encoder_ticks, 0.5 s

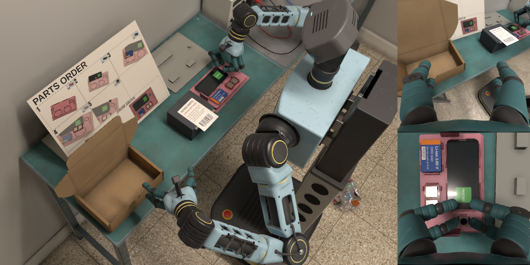R joints 36 53 -43 124 78 -83 60, 395 -121 24, 3 43 -90, 100 -8 0, 17, tips 19 -17 109, 19 17 109, -19 16 109, -19 -16 109. L joints -46 20 84 136 113 -92 44, 252 403 152, 68 -47 -56, -56 -83 2, 112, tips 19 66 131, 19 -66 131, -19 -66 131, -19 66 131. Torso joints 598. Base. Camera -27 799 1247, 24 -45 -86, -83 -56 6
2459,2647,1562,3454,2936,1098,2731,17,19,-17,109,19,17,109,-19,16,109,-19,-16,109,1529,2273,3000,3591,3337,996,2546,112,19,66,131,19,-66,131,-19,-66,131,-19,66,131,598,0,0,2048

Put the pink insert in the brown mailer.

2463,2646,1564,3456,2939,1094,2734,17,19,-17,109,19,16,109,-19,16,109,-19,-16,109,1529,2273,3000,3591,3337,996,2546,112,19,66,131,19,-66,131,-19,-66,131,-19,66,131,598,0,0,2048
